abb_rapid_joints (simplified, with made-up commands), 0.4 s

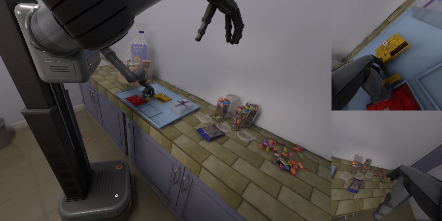R joints 81 79 -44 97 -98 88 -143, 567 -205 1291, 1 0 -100, 100 0 1, 96, tips 17 -11 123, 29 104 124, 6 105 125, -18 105 121. L joints -8 68 -43 119 11 -66 96, 388 343 779, -17 -7 -98, -78 -60 18, 12, tips 17 -26 108, 26 -66 109, 6 -44 75, -13 -41 66. Torso joints 718. Base. Camera 304 -714 1345, 19 82 -54, 98 -17 8
T_ROB_R: MoveAbsJ [80.6,78.5,-44.3,97.1,-98.5,87.6,-143.0], v10, fine, tool0;
T_ROB_R: g_MoveTo 96.0;
T_ROB_R: Set_thumb [16.9,-11.0,122.5];
T_ROB_R: Set_index [28.9,104.1,124.1];
T_ROB_R: Set_middle [5.6,104.8,124.6];
T_ROB_R: Set_ring [-17.8,104.7,121.1];
T_ROB_L: MoveAbsJ [-7.5,67.7,-42.9,119.4,11.2,-66.2,95.9], v10, fine, tool0;
T_ROB_L: g_MoveTo 11.7;
T_ROB_L: Set_thumb [17.0,-26.4,107.8];
T_ROB_L: Set_index [25.7,-65.7,109.3];
T_ROB_L: Set_middle [5.6,-43.5,74.9];
T_ROB_L: Set_ring [-13.2,-40.7,66.4];
Set_torso [718.4];
Set_base [0.0,0.0,0.0];

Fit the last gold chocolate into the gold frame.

T_ROB_R: MoveAbsJ [80.6,78.5,-44.3,97.0,-98.5,87.6,-143.1], v10, fine, tool0;
T_ROB_R: Set_thumb [17.0,-11.3,123.3];
T_ROB_R: Set_index [28.9,104.0,124.2];
T_ROB_R: Set_middle [5.6,104.3,125.1];
T_ROB_R: Set_ring [-18.0,104.8,121.1];
T_ROB_L: MoveAbsJ [-6.4,66.3,-43.6,117.1,12.9,-65.6,94.4], v30, fine, tool0;
T_ROB_L: g_MoveTo 11.6;
T_ROB_L: Set_thumb [17.0,-26.2,107.9];
T_ROB_L: Set_index [25.5,-65.7,109.2];
T_ROB_L: Set_middle [5.6,-43.3,74.3];
T_ROB_L: Set_ring [-13.2,-40.7,66.5];
Set_base [0.1,0.0,0.0];
